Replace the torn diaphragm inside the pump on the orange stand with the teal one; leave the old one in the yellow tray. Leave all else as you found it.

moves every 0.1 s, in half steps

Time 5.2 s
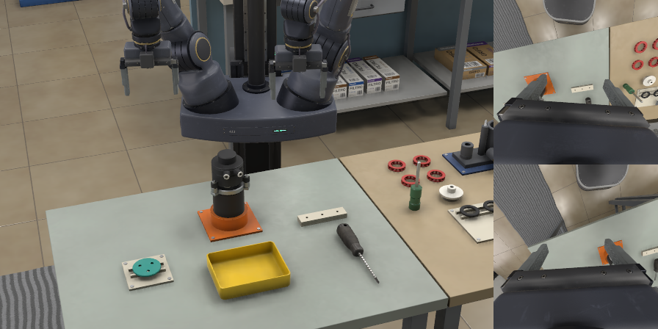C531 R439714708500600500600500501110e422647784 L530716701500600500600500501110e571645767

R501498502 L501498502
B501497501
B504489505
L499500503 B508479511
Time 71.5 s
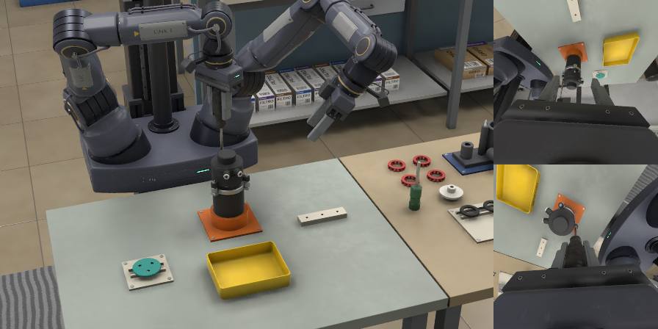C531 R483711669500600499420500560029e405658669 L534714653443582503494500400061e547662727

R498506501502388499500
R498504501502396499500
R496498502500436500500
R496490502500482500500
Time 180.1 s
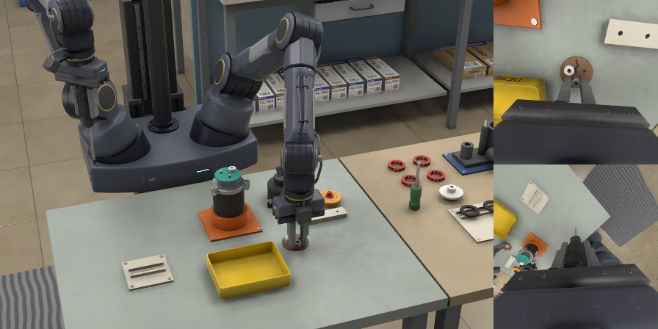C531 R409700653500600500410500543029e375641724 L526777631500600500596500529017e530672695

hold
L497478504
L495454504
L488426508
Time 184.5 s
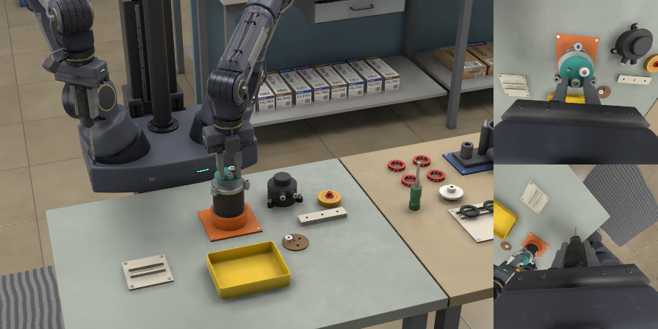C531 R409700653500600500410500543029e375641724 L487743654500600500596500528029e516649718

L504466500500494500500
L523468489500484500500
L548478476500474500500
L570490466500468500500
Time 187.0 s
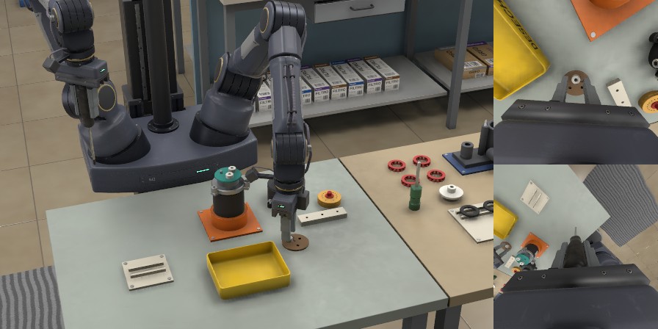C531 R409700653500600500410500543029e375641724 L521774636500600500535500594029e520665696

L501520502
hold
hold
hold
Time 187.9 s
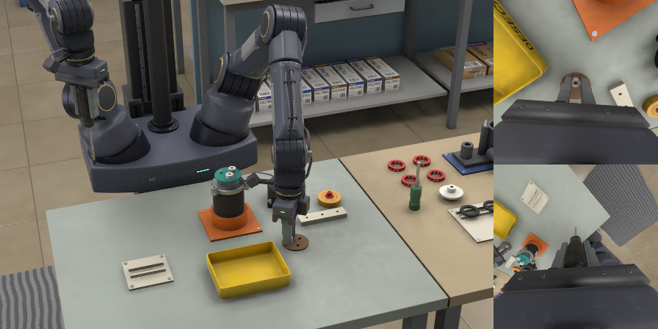C531 R409700653500600500410500543029e375641724 L521777636500600500535500594017e520666695

hold
L499498503500500500495
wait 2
L498478501
L498456501
L499432503
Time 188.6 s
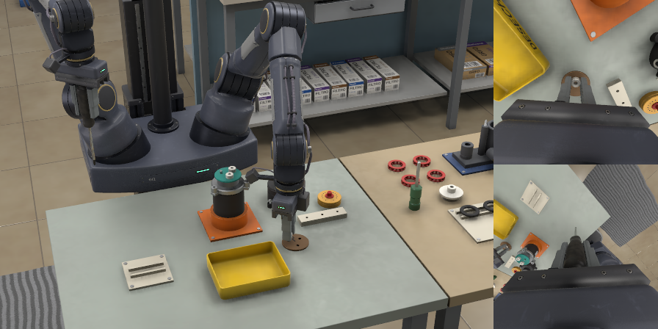C531 R409700653500600500410500543029e375641724 L521773636500600500535500594017e520664697

L497414504
L495400504
L494398505e501470542
L487404509
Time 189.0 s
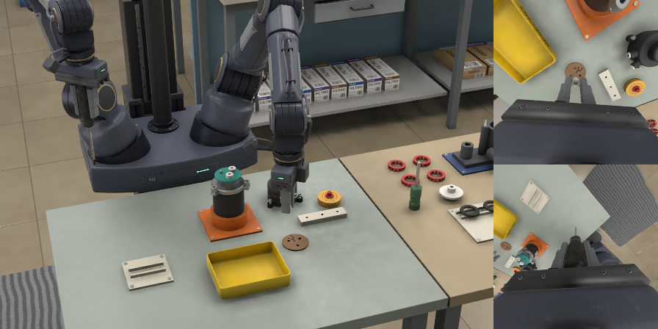C531 R409700653500600500410500543029e375641724 L520752637500600500535500594017e519656706

L478418515
L460436524
L445456534
L429476542
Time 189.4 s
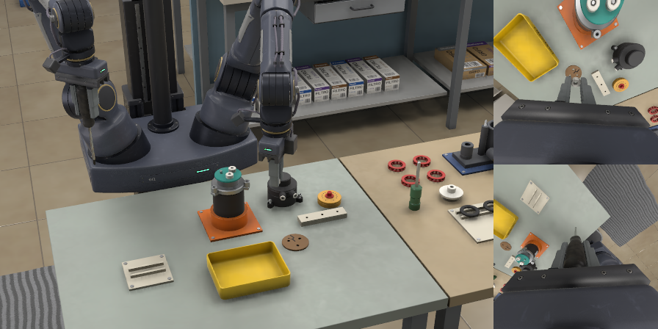C531 R409700653500600500410500543029e375642724 L512738641500600500535500594017e517651714

L419492549
L413498554
L411502555
L416502550
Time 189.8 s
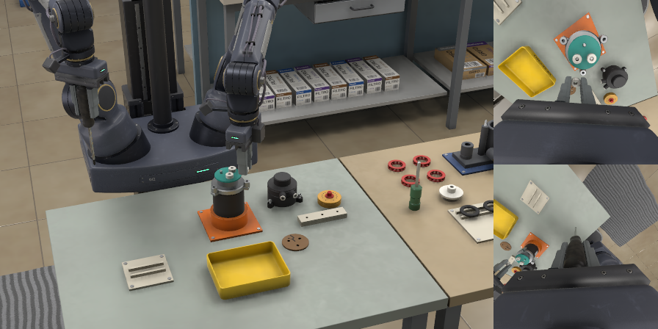C531 R409700653500600500410500543029e375642724 L496737651500600500535500594017e512646721

L426502545
L451508531
L475514517
L490510507
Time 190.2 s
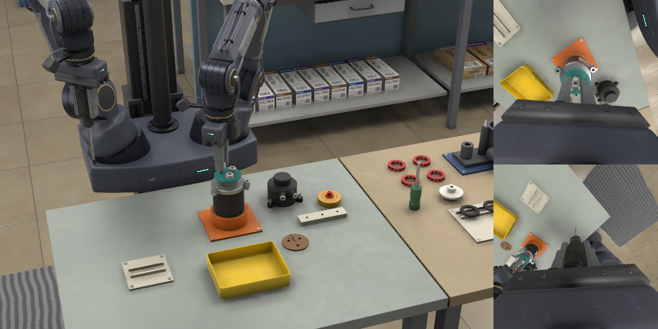C531 R409700653500600500410500543029e374642724 L483740659500600500535500594017e509645723

L497502504
hold
hold
hold
L501502502
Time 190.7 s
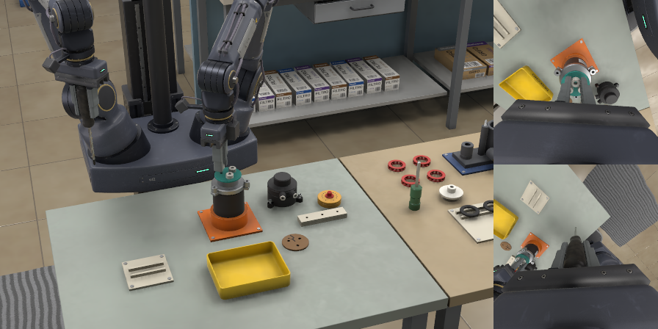C531 R409700653500600500410500543029e375642724 L482740659500600500535500594017e509645723

L503504501
L501506502500502500500
L501506502
L501508502
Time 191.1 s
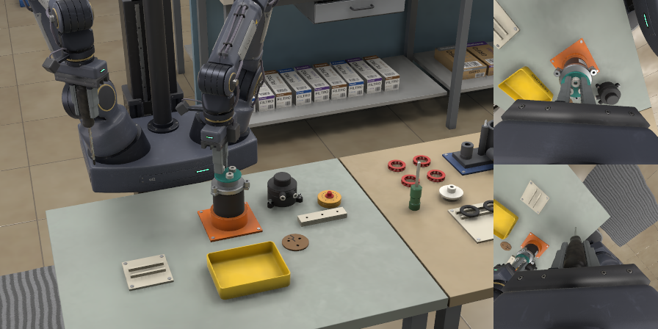C531 R409700653500600500410500543029e375642724 L482741659500600500535500593017e509645722

L501508502
L499508503
L499508503
hold
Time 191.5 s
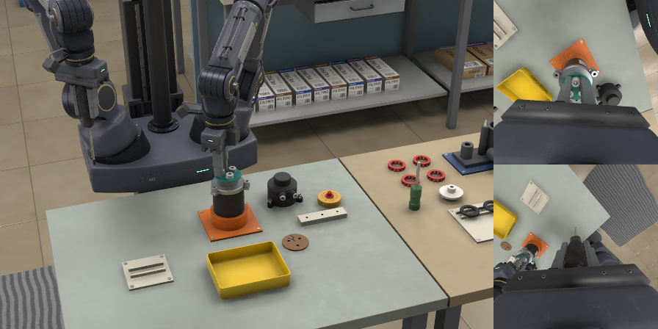C531 R409700653500600500410500543029e375642724 L482743659500600500535500593017e509645721

hold
L501500502500500500512
hold
hold
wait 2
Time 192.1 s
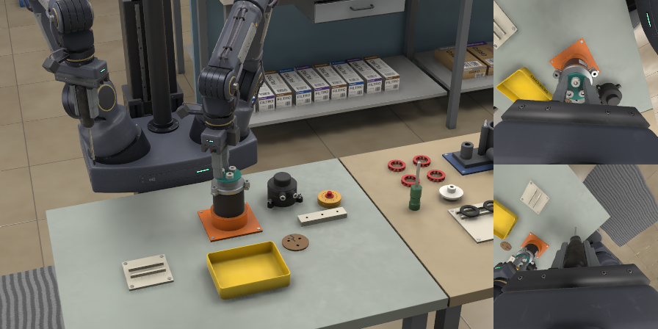C531 R409700653500600500410500543029e375642724 L482743659500600500535500594029e509646721

hold
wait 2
L499480503500502500540
L504464500500508500540
L526466489500518500540
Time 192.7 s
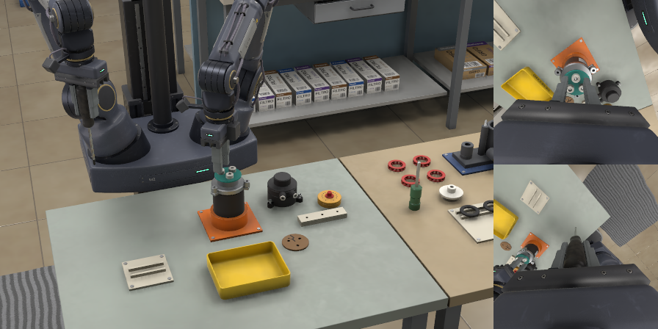C531 R409700653500600500410500543029e375642724 L483739658500600500540500592029e509645723

L548478476500528500540
L566490466500534500540
L576498460500536500540
L582500458500536500528
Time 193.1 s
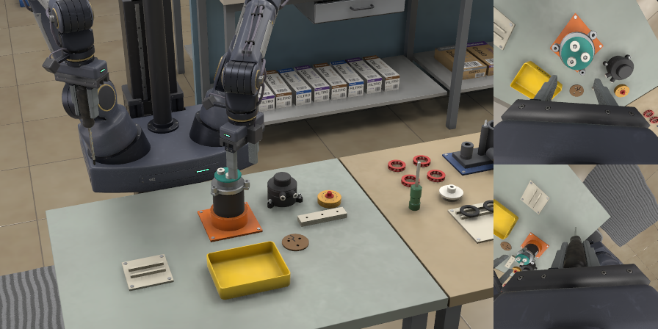C531 R409700653500600500410501543029e374642724 L498737650500600500561500579077e514647721

L582500458500538500500
L578502459498538501500
L575506461498538501500
L566518466499538498500
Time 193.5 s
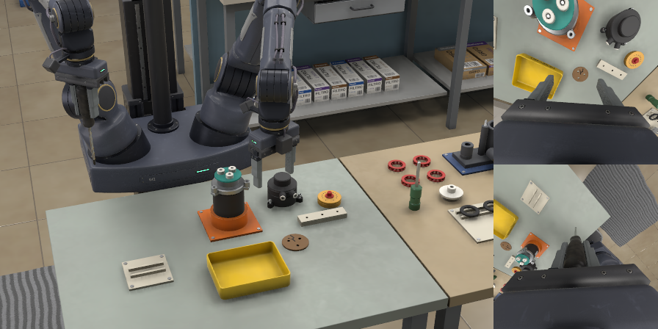C531 R409700653500600500410501543029e375642724 L514738641499600500581501559084e520651715

L552534474499538498500
L540554481499538498500
L527568487500536500500
L518580491500536500500
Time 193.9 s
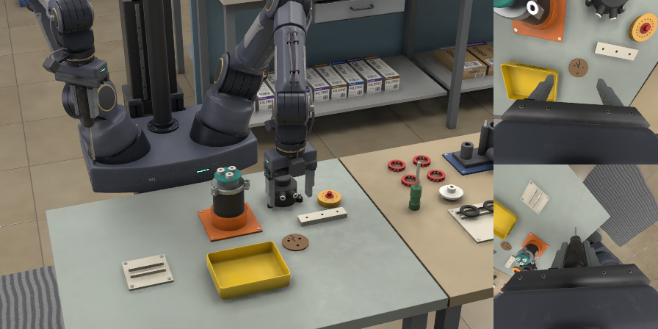C531 R409700653500600500410500543029e375642724 L522749637500600501593500537084e524657708

L514584493497536499500
L511582495497534499500
L508574498500532500500
L506558499500524500500
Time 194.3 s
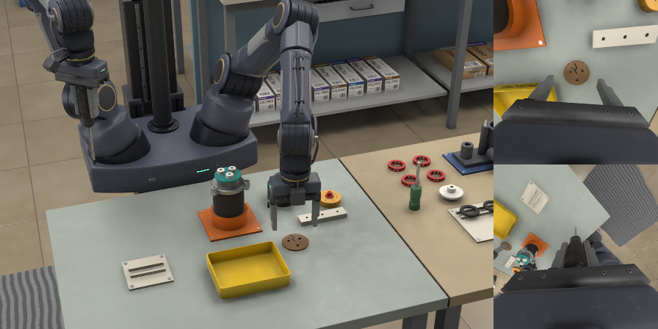C531 R409700653500600500410500543029e375642724 L525768636500600501600500510084e528665701

L504536498498516501500
L503516501
L501504502
hold
hold
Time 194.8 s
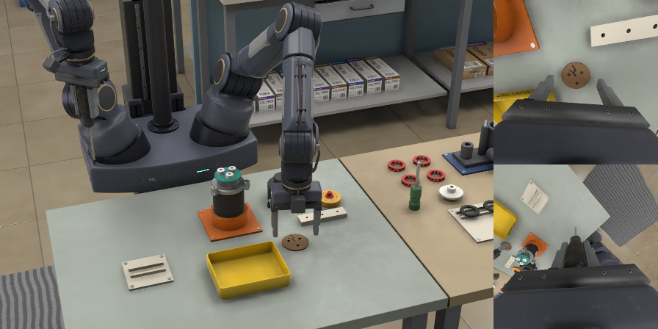C531 R409700653500600500410500543029e375642724 L525772635499600500600501505084e529667699

L501512497
L499526494
L500530496
L500524500
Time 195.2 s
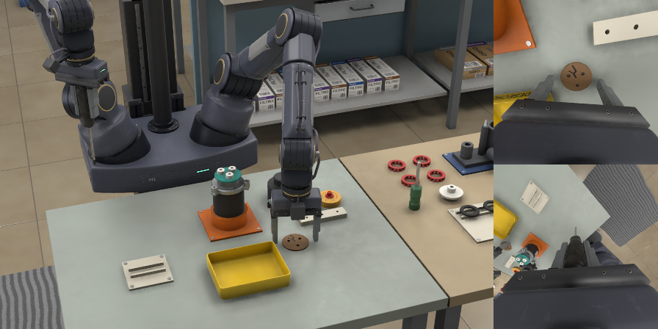C531 R409700653500600500410500543029e375642724 L525777634499600500600501505084e529670696

L499512503
hold
L500498500
hold
L501500502500500500474
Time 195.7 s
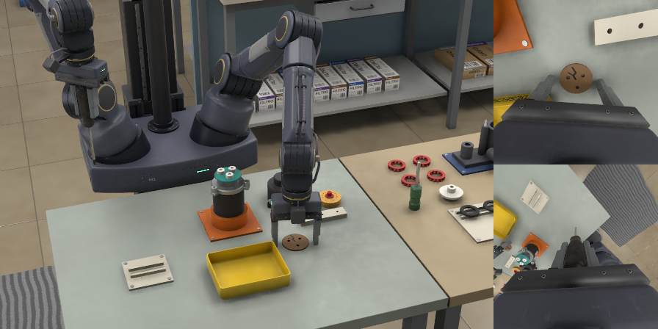C531 R409700653500600500410500543029e375642724 L525778634499600500600501505084e529671695

hold
L499498503
hold
hold
hold
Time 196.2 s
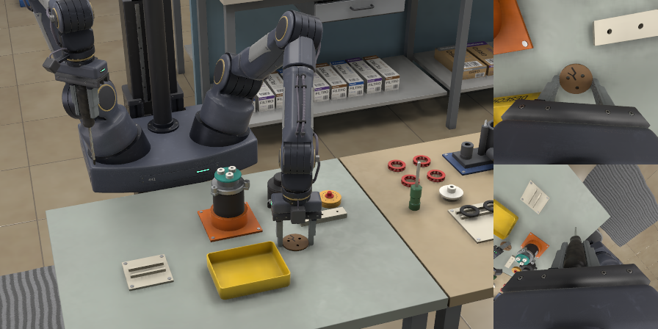C531 R409700653500600500410500543029e375642724 L525778634500600500600500505061e529671696

hold
hold
L500480500
L496462497
L487446486
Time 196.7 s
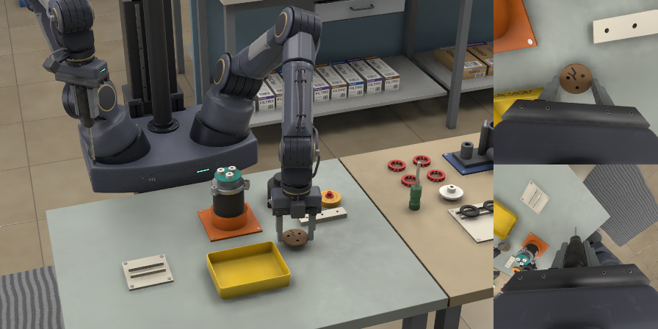C531 R409700653500600500410500543029e375642724 L525773633499600500600501505061e529669697

L473442473
L457448454e478504482
L446464440e471520463
L436482429e461534448
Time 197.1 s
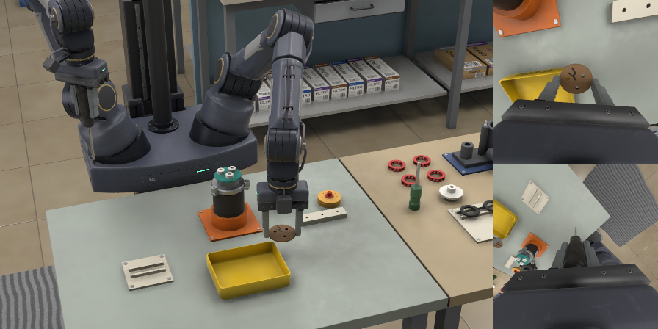C531 R409700653500600500410500543029e375641724 L515764622500600500600500505061e524670694

L433496428
L439506434
L449510442
L461514457
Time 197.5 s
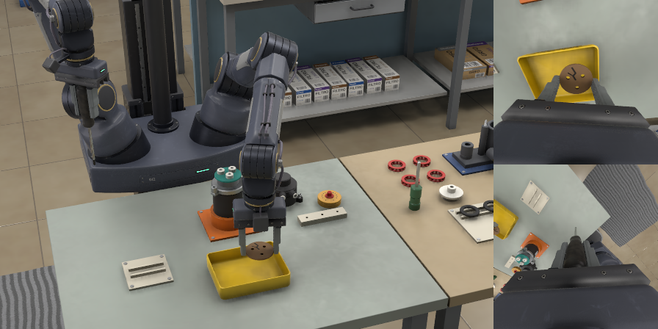C531 R409700653500600500410500543029e375641724 L502765608500600500600500505061e515679682

L476512474
L489506487
L496500497
hold
hold
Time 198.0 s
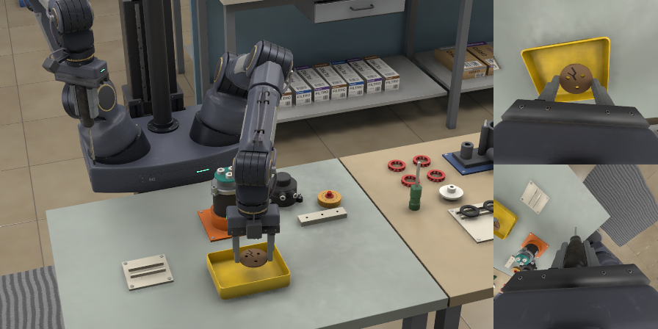C531 R409700653500600500410500543029e375641724 L500767606500600500600500505061e512683679

L502514504
L503532505
L501540506
L499534503
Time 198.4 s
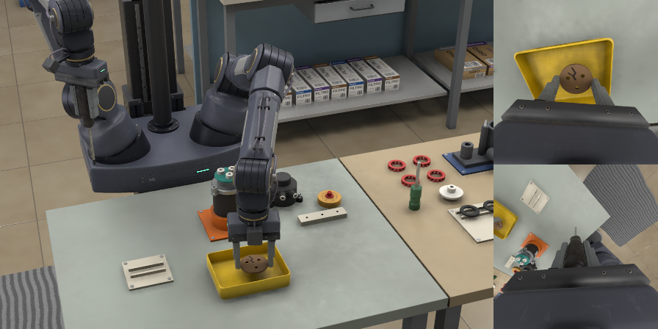C531 R409700653500600500410500543029e375641724 L500772606499600500600501505061e512685678

L501528502
L501520502
L501510502
hold
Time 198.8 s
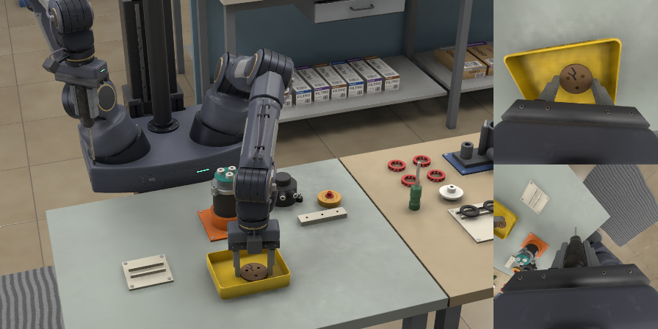C531 R409700653500600500410500543029e375641724 L500777606500600500600500505061e512687677

hold
L501498502500502500512
hold
hold
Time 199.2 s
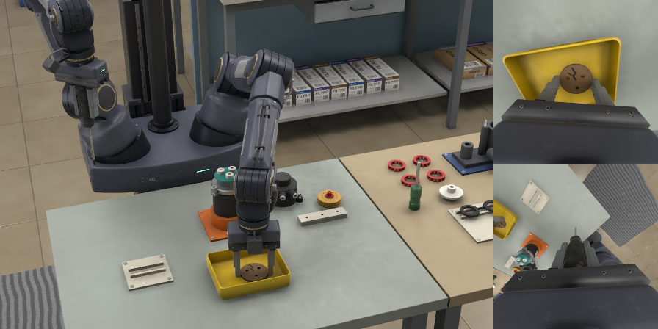C531 R409700653500600500410500543029e375641724 L500777606500600500600500504062e512687677

hold
hold
hold
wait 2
L499478503
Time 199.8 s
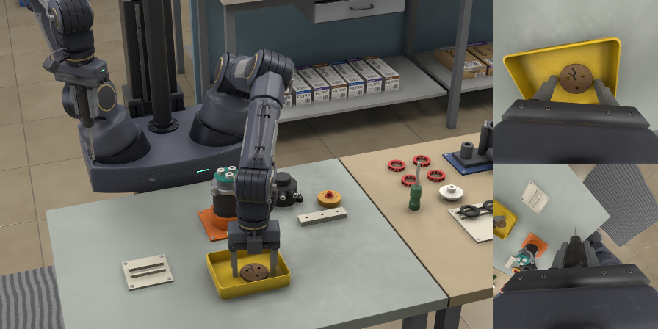C531 R409700653500600500410500543029e375641724 L500777606500600500600500504073e512687677

L501458506499498498506
L511442517
L520442532500498500500
L539448557501494502500
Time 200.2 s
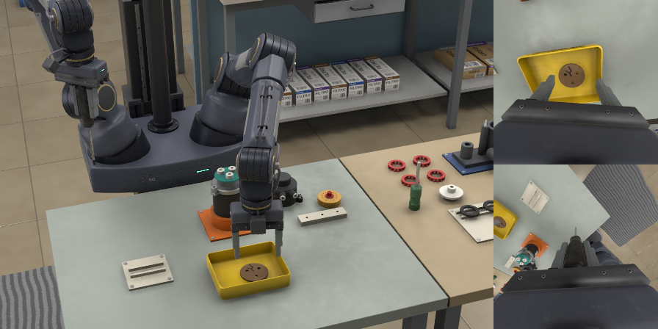C531 R409700653500600500410500543029e375641724 L503765611500600500600500506079e514679682

L552462579500492500500
L558476587500492500500
L560484591500492500500
L563494592502492499500
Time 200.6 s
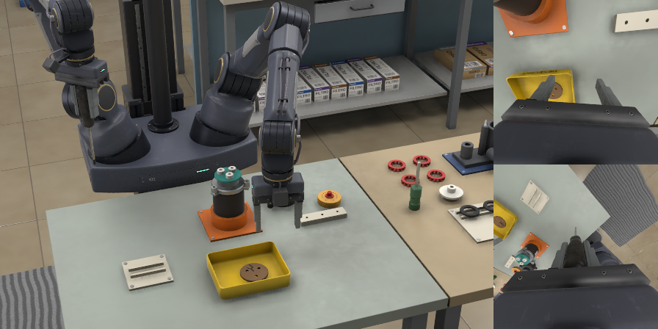C531 R409700653500600500410500543029e375641724 L516761629500600499599500512079e522666696

L563498592502492499500
L560498591501492502500
L560498591501490502500
L560498591500490500500
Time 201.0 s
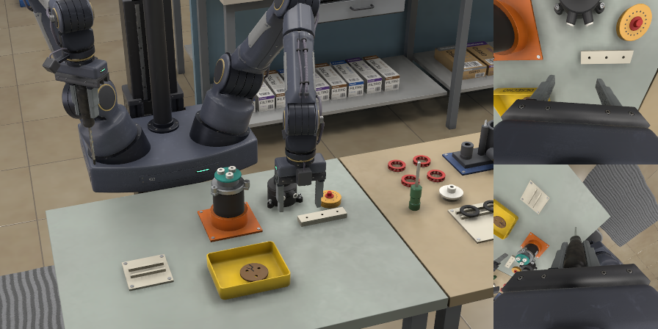C531 R409700653500600500410500543029e375641724 L530761649500600500598500519079e529658711

L559500589500492500500
L560506591502492499500
L558514587502492499500
L553524581500492500500
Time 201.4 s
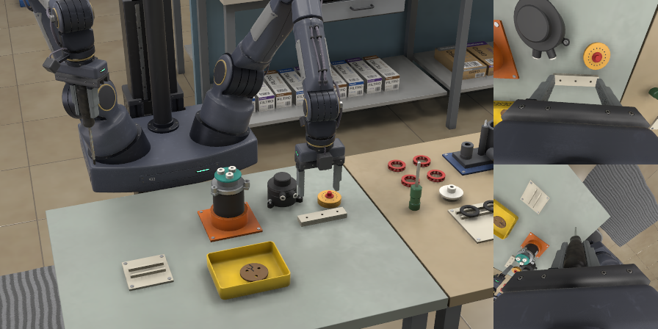C531 R409700653500600500410500543029e375641724 L541763665500600500597500524079e533653725

L546528571500494500500
L535524554502494499500
L522514536
L511506519
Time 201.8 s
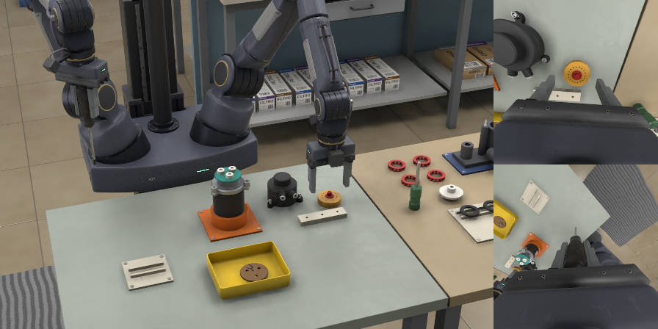C531 R409700653500600500410500543029e375641724 L549768678500600500596500528079e535653729

hold
hold
hold
hold
L499512503e510506497
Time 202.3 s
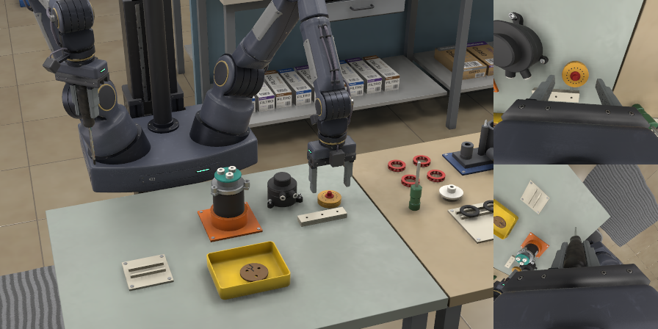C531 R409700653500600500410500543029e375641724 L549768678500600500596500528079e535653730

L499524503
L499534503
L498536501
L498528501
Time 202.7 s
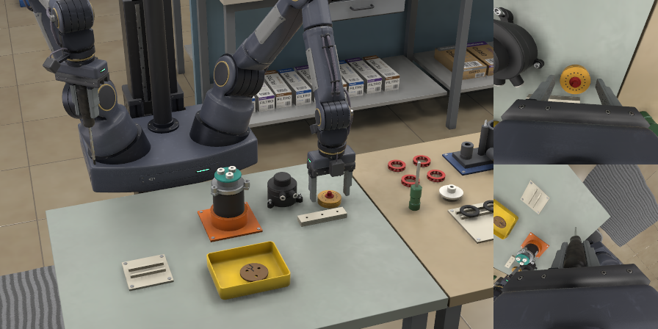C531 R409700653500600500410500543029e375641724 L549776678500600501596500528079e538656726

L499520503
L499510503
hold
hold
L498498501498500501475
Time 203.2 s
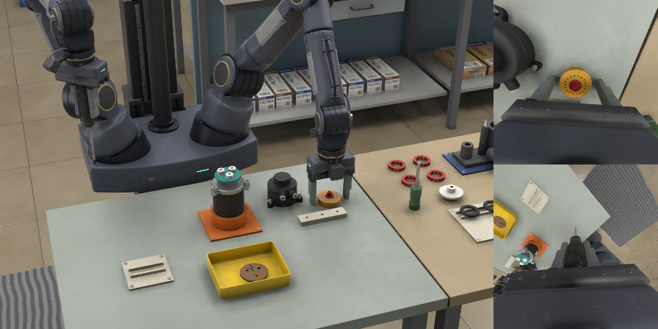C531 R409700653500600500410500543029e375641724 L549778678500600500596500528079e539657724

hold
hold
hold
hold
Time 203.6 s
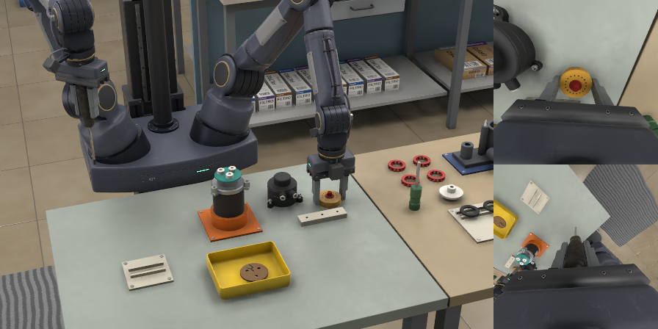C531 R409700653500600500410500543029e375641724 L549778678500600500596501528059e539657725

hold
L499498503500500500493
L499498503500500500504
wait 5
L493480499
L485458496
L467434492
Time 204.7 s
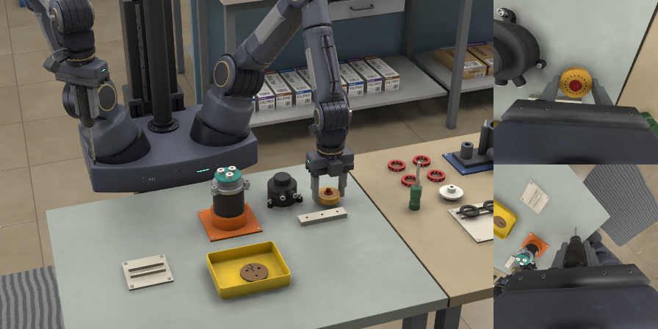C531 R409700653500600500410500543029e375641724 L548774677500600500596500528059e537655727

L451420486
L444412485
L441410484
L438410482500500500500
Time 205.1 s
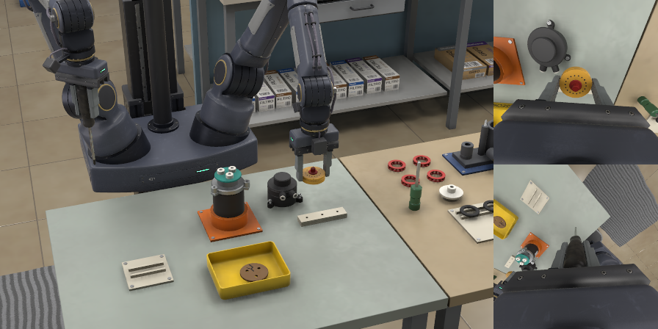C531 R409700653500600500410500543029e374641724 L538758675500600500596500528059e529648736

L438414482
L429424479
L424444477
L416464474
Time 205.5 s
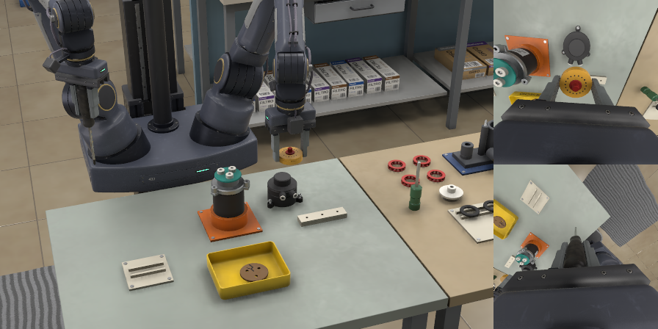C531 R409700653500600500410500543029e374641724 L521739669500600500596500528059e525646739

L406480472
L399492472
L398500470
L401502471
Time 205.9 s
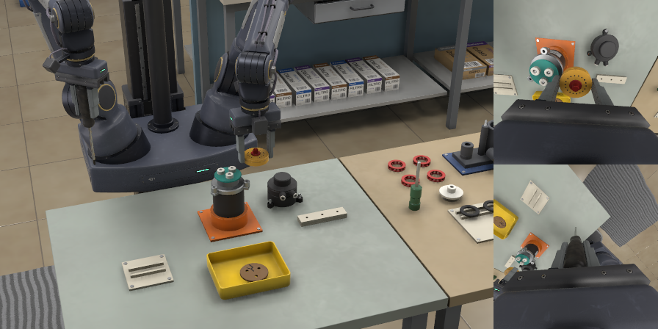C531 R409700653500600500410500543029e374641724 L500737662500600500596500528059e521646731

L413504476
L438508483
L467514492
L487510497
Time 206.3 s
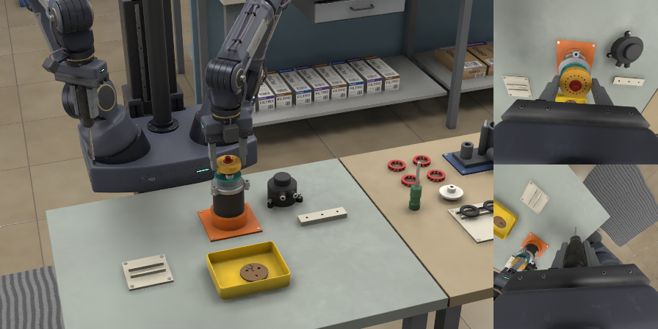C531 R409700653500600500410500543029e375641724 L486739658500600500596500528059e517647722

hold
hold
hold
L501500502
L501502502
